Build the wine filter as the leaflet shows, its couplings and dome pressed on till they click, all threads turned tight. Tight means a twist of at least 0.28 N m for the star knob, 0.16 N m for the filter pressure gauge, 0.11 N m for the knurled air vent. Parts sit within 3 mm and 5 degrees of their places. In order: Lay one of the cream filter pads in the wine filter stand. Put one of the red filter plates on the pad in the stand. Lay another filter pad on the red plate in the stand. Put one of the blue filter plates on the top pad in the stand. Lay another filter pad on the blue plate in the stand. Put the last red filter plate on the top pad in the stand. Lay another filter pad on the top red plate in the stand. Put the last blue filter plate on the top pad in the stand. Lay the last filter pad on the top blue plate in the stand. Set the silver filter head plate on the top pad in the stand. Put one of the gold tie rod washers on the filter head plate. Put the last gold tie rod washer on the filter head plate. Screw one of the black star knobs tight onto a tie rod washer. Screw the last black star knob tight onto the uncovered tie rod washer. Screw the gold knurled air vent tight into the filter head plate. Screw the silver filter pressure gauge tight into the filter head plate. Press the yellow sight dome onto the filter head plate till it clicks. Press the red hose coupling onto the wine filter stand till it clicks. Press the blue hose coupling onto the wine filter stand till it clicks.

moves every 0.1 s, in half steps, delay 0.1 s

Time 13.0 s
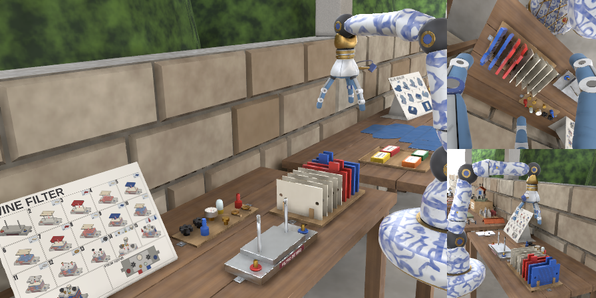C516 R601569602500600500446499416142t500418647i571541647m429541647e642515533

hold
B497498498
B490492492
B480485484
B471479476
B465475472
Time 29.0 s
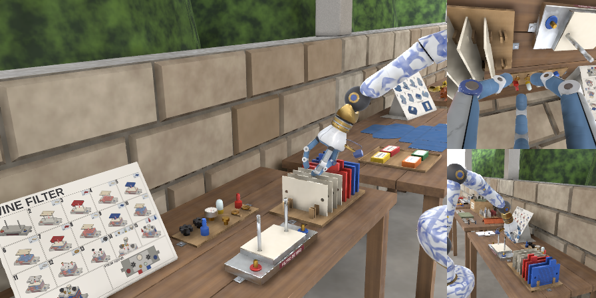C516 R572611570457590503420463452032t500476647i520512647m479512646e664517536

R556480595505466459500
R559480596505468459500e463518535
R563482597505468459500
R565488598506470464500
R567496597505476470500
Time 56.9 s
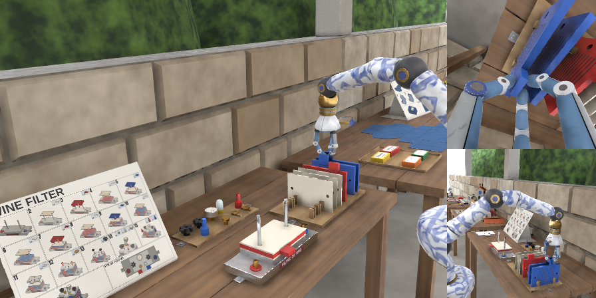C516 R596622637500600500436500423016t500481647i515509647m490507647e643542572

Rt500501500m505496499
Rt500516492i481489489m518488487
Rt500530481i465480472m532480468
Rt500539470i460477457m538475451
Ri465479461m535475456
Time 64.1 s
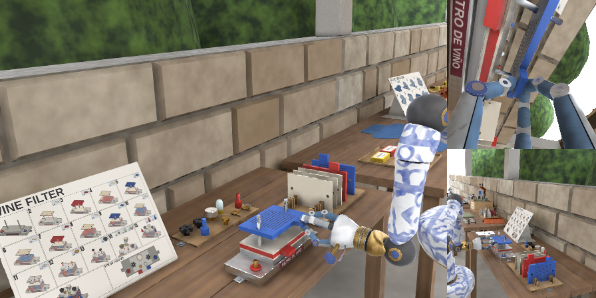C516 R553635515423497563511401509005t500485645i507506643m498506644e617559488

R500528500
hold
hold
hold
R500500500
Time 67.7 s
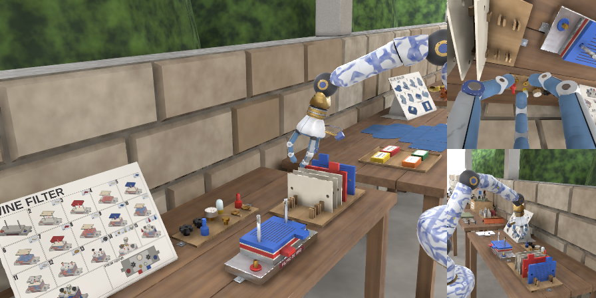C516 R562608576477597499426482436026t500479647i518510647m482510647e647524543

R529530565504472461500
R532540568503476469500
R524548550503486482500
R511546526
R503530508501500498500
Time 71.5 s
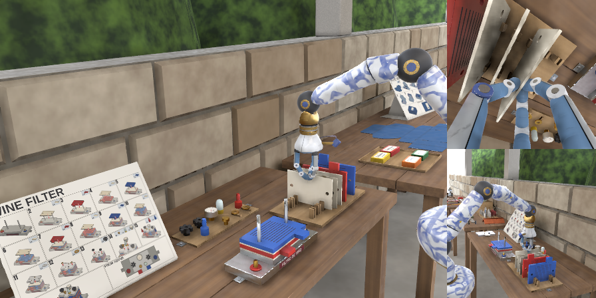C516 R569623589500600500435500424000t500490646i506504646m495504646e636533551

R487420490500502504500
R467430474499508513500
R449450459496516522500
R443472448493522534500i484487488m516487488
R444488444494528543500
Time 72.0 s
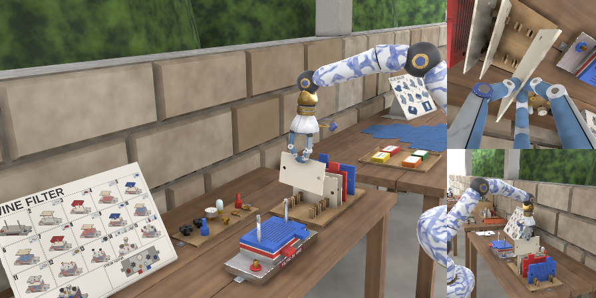C516 R559608581485599498429488431000t500490646i506504646m495504646e640529547

R449494444493530547500
R453498443493530547500
R456498442493530547500i482489486m518489486
R460498437495530547500
R463498434495530547500
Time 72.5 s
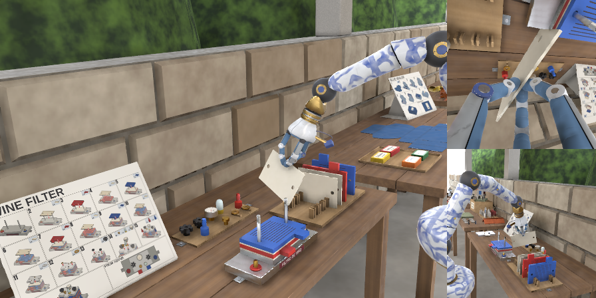C516 R545607565444583504425451455000t500490646i505504646m495504646e650522539

R467496431495532545500
R471496431495532545500i482488487
R475494426495530545500
R480494424495532545500
R485494421495532545500e485502449
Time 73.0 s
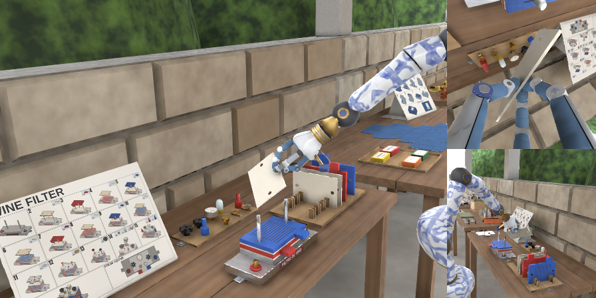C516 R538605546419556520441423478000t500490646i506504646m495504646e652519527

R491496424496532543500
R497498426496534543500
R500500423498534544500
R504506424499534542500
R507512426497534542500
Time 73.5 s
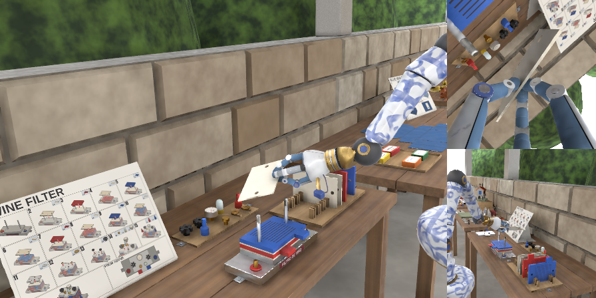C516 R537604530414528542466406493000t500490646i506504646m495504646e643524515

R513526423496534543500
R517544418498532544500
R516558427499526536500
R511564449500518522500
R508550473500508511500
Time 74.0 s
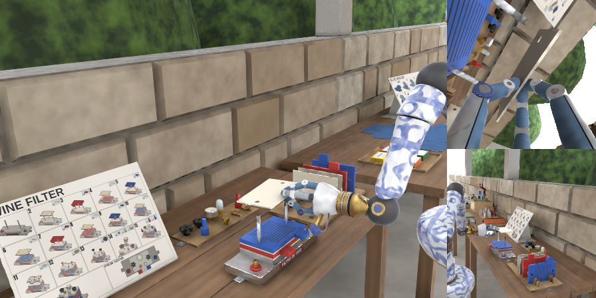C516 R542615512422503562496400500000t500490646i506504646m495504646e625543497

R504524491
R501506498499500502500
hold
hold
hold
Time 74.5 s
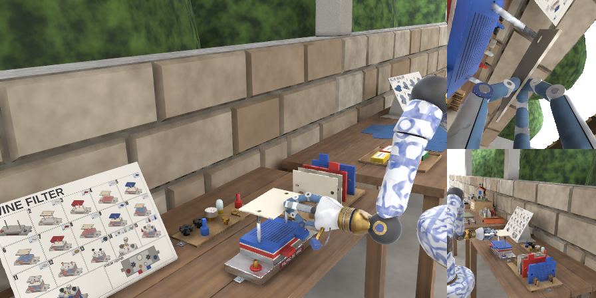C516 R542618511423501563498400500000t500490646i506504646m495504646e623546495

R500498500
hold
R500498500
R499498502
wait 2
R500506500499500502500
R499514502499500504500
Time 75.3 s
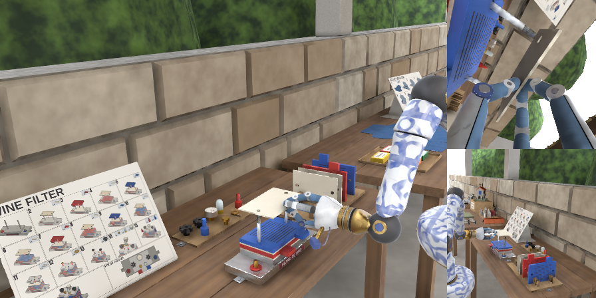C516 R542619511423501563499400500000t500490646i506504646m495504646e623546495

R499516502499500504500
R500514500
R500512500
R500512500
R500508500
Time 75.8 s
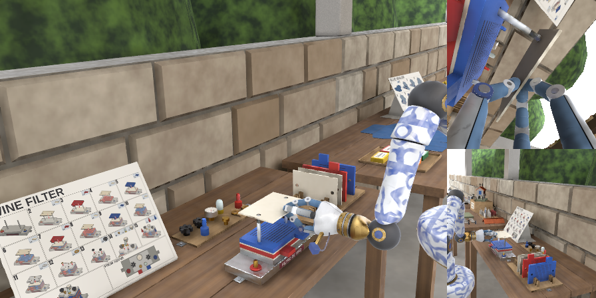C516 R542622511423500563500400501000t500490646i506504646m495504646e621549494

hold
hold
hold
R500512500495500496500
R500528500491500490500
R499542502487500484500
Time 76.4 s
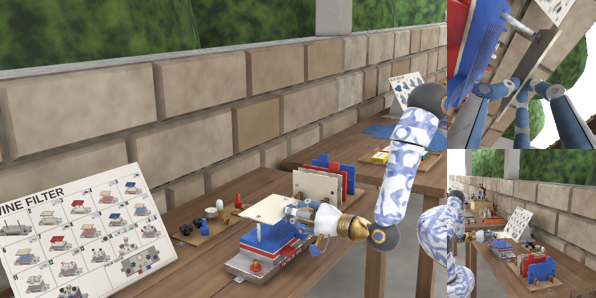C516 R542625511423505563497400504000t500490646i506504646m495504646e621550494

R499548502484498481500
R499540502487498484500
R499526502493500491500
R500512500
R500504500499500497500
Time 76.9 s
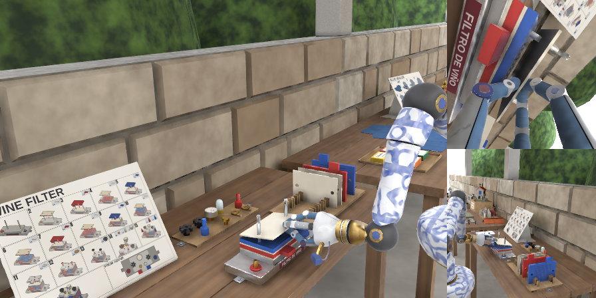C516 R542634511424518562487402512000t500490646i506504646m495504646e619551496

hold
hold
Rt500512493i486491490m514491490
R503498497t500504498i495497497m505497497
R507498494t500499500i501500500m499500500
R512500492t500499500i501501500m499501500
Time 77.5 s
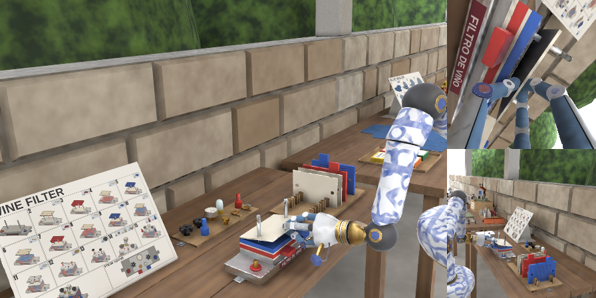C516 R542634511424519562486402513003t500488647i506505646m494505646e619550496

R518500486t500499500i501501500m499501500
R524496482t500499499i502501499m498501499
R529484479t500495500i506503500m494503500
R534470483501498498500t500489500i511505500m489505500
R530454505500494494500i511505501m489506501
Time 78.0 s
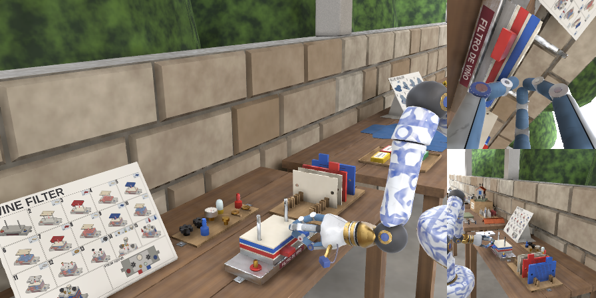C516 R548631507423519561485402512015t500482647i512508646m488508646e623547495

R522444537501488486500i508504501m492504501
R509442570502478477500
R499446590504470467500i502501500m498501500
R497456597504468463500
R498464594504466461500m499500500
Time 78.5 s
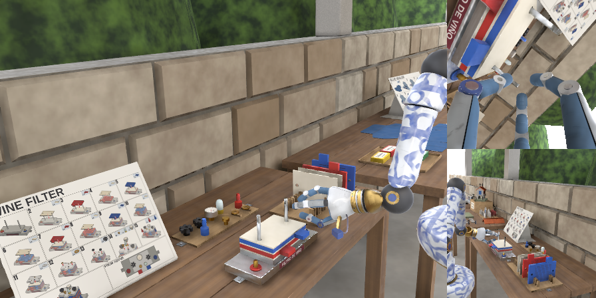C516 R550619523418536545462408505031t500476647i520512647m480512647e640526513

R501468592504466463500
R504470589504468463500
R507472586501470464500
R511474583501470464500
R515476583503470465500
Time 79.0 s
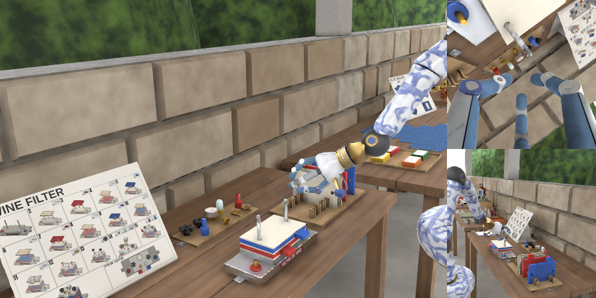C516 R551612543423558526438422489032t500476647i520512646m480512647e658517526

R521476585504468463500
R525476589504468461500
R533476592504468461500
R539478588503468460500
R544478586503466458500
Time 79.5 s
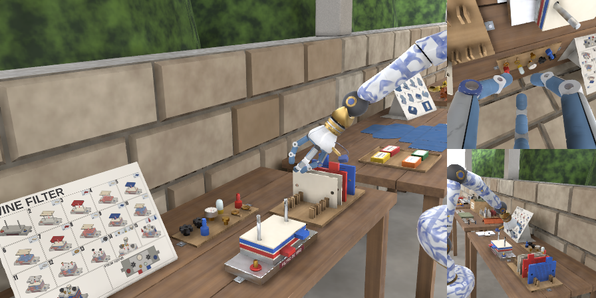C516 R559606568443582507422449463032t500476647i520512646m480512647e661517533

R549480583506466457500
R555482579506466457500
R559486574505468459500
R562490571505468459500
R568498569505468459500
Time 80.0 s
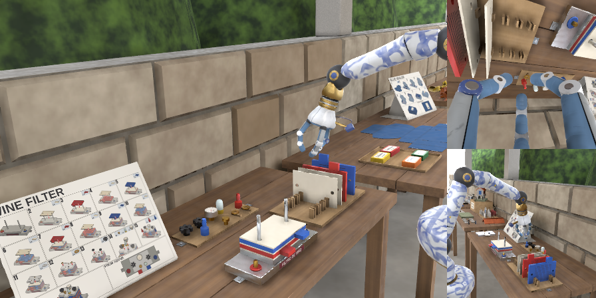C516 R573602586472596499423477440032t500476647i520512646m480512647e654521542

R574506569505468459500
R576522564504476467500
R570540551502484477500
R546554531502490488500
R520556514
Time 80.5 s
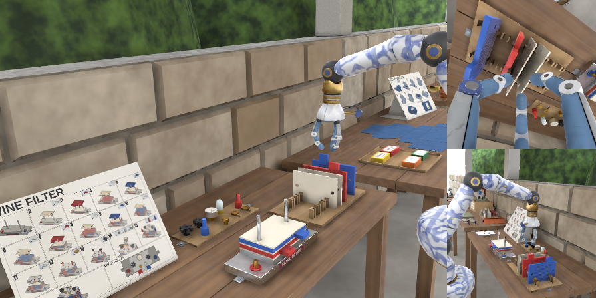C516 R593609603499600500435499424032t500476647i520512646m480512647e650524549

R506536502
R501512498501500498500
hold
R498500499
hold
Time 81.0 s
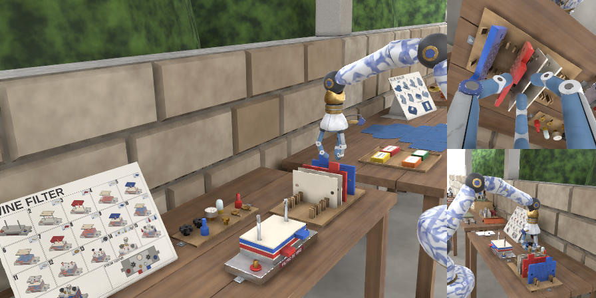C516 R593613603501600500436501423032t500476647i520512646m480512647e649525550

hold
hold
R501502498
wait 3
R499510502
R499522502
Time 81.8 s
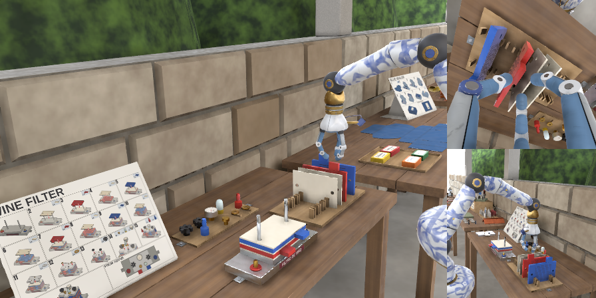C516 R593614603500600500436501423032t500476647i520512646m480512647e649525550

R499532502499500502500
R499532502
R500528500
R500518500
R500508500
